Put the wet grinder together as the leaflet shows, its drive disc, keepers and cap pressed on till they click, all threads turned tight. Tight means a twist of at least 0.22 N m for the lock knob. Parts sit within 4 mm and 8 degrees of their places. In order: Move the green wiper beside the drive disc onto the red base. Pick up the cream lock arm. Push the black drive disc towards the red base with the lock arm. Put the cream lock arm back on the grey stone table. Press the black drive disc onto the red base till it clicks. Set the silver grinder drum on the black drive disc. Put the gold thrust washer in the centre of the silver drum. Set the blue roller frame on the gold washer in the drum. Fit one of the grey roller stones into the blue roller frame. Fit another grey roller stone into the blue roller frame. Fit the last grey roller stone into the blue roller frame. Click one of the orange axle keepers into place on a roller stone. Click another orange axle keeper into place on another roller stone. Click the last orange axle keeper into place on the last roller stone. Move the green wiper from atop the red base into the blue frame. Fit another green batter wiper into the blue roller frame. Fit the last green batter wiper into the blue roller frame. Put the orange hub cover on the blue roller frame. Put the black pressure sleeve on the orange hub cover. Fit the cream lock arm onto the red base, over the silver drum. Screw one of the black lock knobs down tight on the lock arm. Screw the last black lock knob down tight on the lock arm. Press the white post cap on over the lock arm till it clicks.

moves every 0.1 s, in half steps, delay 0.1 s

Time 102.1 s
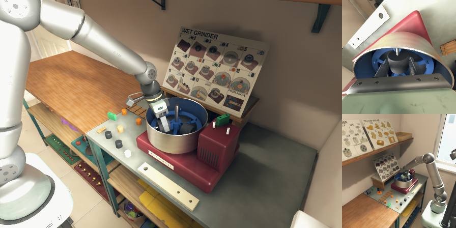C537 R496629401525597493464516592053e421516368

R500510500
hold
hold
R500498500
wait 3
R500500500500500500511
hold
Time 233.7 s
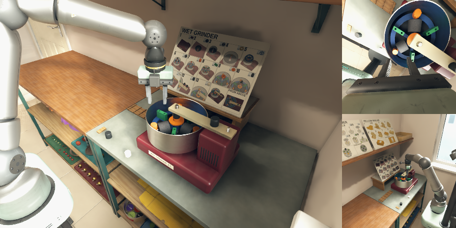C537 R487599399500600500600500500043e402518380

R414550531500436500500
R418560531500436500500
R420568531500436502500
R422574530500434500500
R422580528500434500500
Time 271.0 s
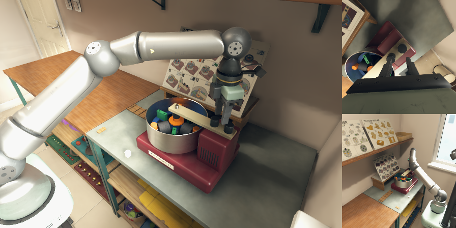C537 R542597374500600501520501402040e451551389

R386488527498454500500e389454545
R390494525498450502500e390452529
R388496525498444502500e387450515
R382496528500440500500e378450502
R378498528500440500500e375452490
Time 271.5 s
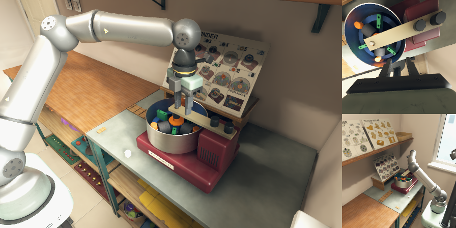C537 R509593381500600500564500423040e420537399

R378500528498442502500
R382508528498442502500
R384518528498440502500
R394534525500438500500
R408552524500436500500
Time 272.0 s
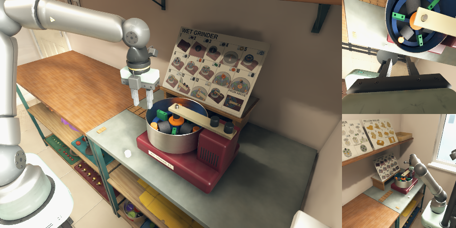C537 R476595389500600500595500470040e386525393

R427572518498436500500
R445588515498436502500
R463602509500438502500
R478614504500440500503e536492499
R490620503500444500500e556502518
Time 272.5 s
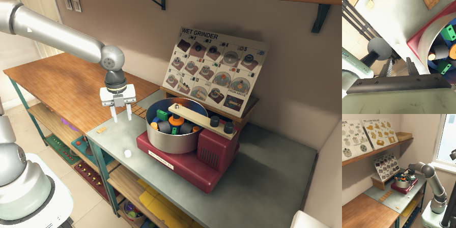C537 R457617394500600500595500531040e375521384

R498618502502446500500e569510528
R500606500502452500500
R500590500500460500500
R500566500500472498500
R500540500502482498500
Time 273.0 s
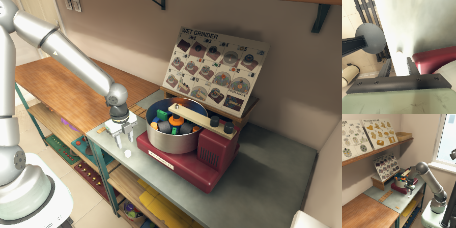C537 R456648394499600500570501572043e392524392

R500518500502490500500
hold
R500500500
hold
hold
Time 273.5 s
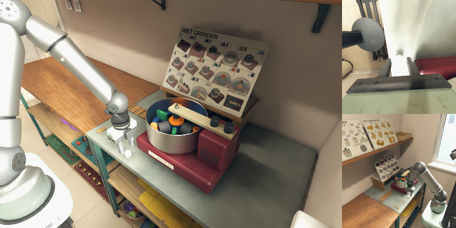C537 R455653394500600500563500578043e397526393

R502516500
R502530500
R502534500
R500530498
R500518498
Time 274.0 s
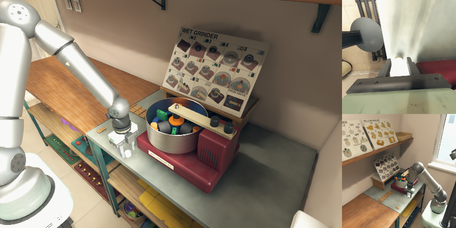C537 R456659394500600500563500578043e400528396

R500506500
hold
R500500500500500500460
R500500500500500500460
R500500500500500500476
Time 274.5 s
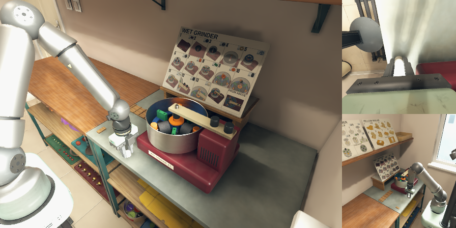C537 R456661394500600500563500578024e402529397

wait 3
R500482500
R500462500
R500436500e456472472
R502412500
R504392502
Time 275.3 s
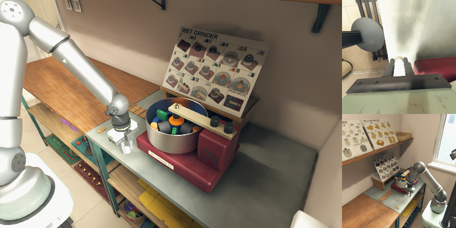C537 R456653394500600501563499578024e397525393

R512382503
R531384508e468474456
R549388512
R561392515
R569396514
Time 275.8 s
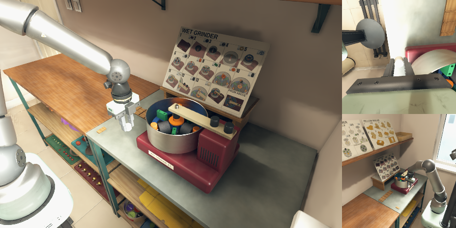C537 R462622396500600501563499578024e386516379

R580408518
R592422523
R606448525
R615476527e589548559
R608502525
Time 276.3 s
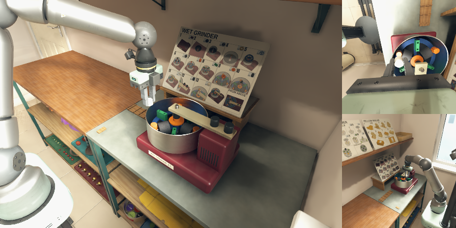C537 R485598401500600500563500578024e399519384

R590518521
R565520515
R541516511
R520510504
R506504502
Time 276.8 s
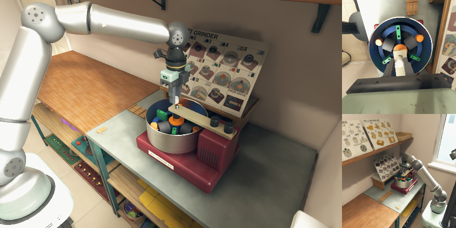C537 R507601406500600500563500577024e418531393

hold
hold
hold
R500510500
R500518502
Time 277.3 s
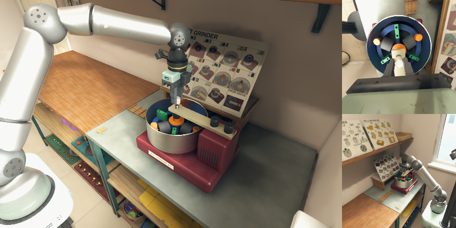C537 R508602406500600500563500578024e419531393

R500518502
R500514500
R500514500
R500516500
R500516500
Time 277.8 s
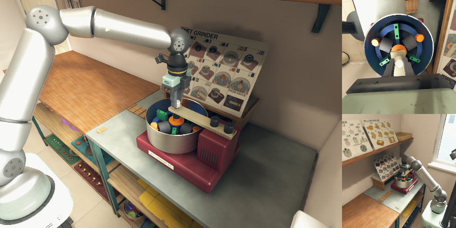C537 R508606406500600500563500578024e419532394

R500516500
R500516502
R500520502
R500522502
R500520502
R500514502
R500508502
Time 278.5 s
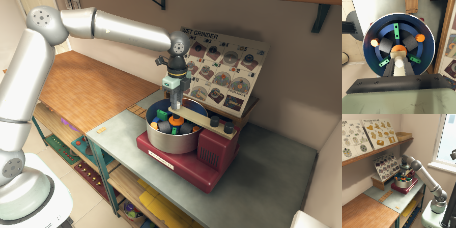C537 R508607406500600501563499578024e420532394

R500502502
R500498502
R500496502
hold
hold
R500500500
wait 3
R500500500500500500512
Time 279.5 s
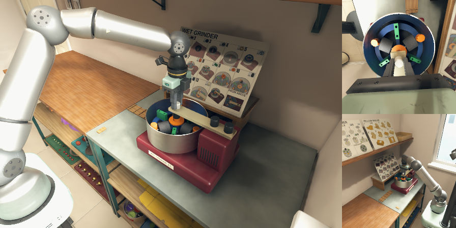C537 R508607406500600500563500578024e419532394

hold
hold
hold
R500494500
R500480500
R496460500500500500508
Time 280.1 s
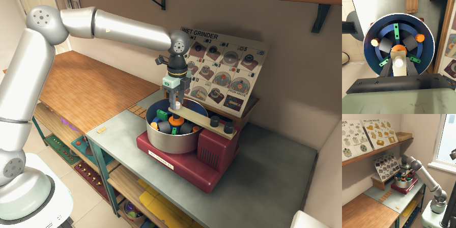C537 R508606406500600500563500578036e419532394

R492442497
R481430490500500500535
R466428477
R453432468500500500520e453462466
R451442468
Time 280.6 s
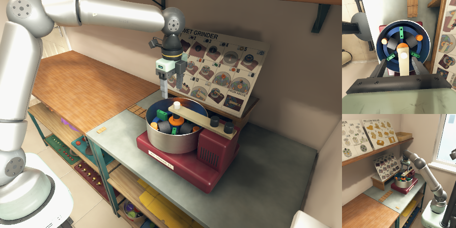C537 R502589402500600501563499577086e414525388

R456454474498500500508
R468468479
R481482488
R494492495500500502500
hold
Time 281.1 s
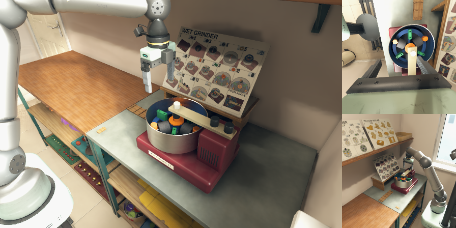C537 R493579397501600500563500577100e404518380

hold
hold
hold
hold
hold
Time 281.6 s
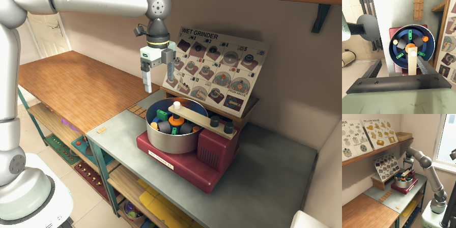C537 R493579397500600500563500577100e404518379

hold
hold
hold
hold
hold
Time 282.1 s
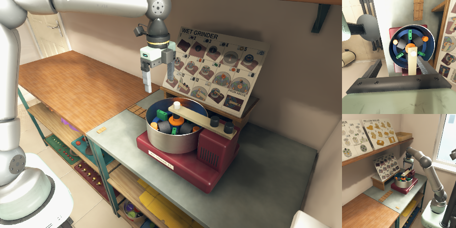C537 R493579397500600500563500577100e404518379

done
